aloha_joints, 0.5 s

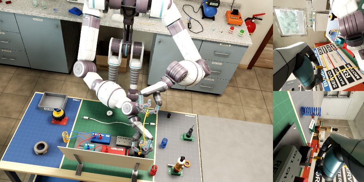R joints 51 6 -55 78 -6 -35 -23, 842 186 86, 86 -16 -49, 25 96 12, 0, tips 24 43 133, 27 70 135, 9 55 79. L joints 52 39 -23 110 64 -63 -71, 772 185 351, 82 0 -58, 0 100 -1, 1, tips 25 -42 133, 27 -69 136, 9 -56 80. Torso joints 549. Base. Camera 1475 116 1293, -67 0 -74, -10 99 10
[0.903, 0.685, -0.401, 1.916, 1.115, -1.097, -1.242, 0.00, 0.025, -0.042, 0.133, 0.027, -0.069, 0.136, 0.009, -0.056, 0.080, 0.894, 0.097, -0.960, 1.362, -0.100, -0.613, -0.393, 0.00, 0.024, 0.043, 0.133, 0.027, 0.070, 0.135, 0.009, 0.055, 0.079, 0.549, 0.000, 0.000, 0.000]

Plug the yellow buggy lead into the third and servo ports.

[0.904, 0.684, -0.401, 1.913, 1.115, -1.097, -1.244, 0.00, 0.025, -0.045, 0.132, 0.028, -0.065, 0.134, 0.009, -0.056, 0.080, 0.886, 0.091, -0.957, 1.341, -0.114, -0.592, -0.388, 0.00, 0.025, 0.050, 0.130, 0.029, 0.062, 0.131, 0.009, 0.055, 0.080, 0.549, 0.000, 0.000, 0.000]
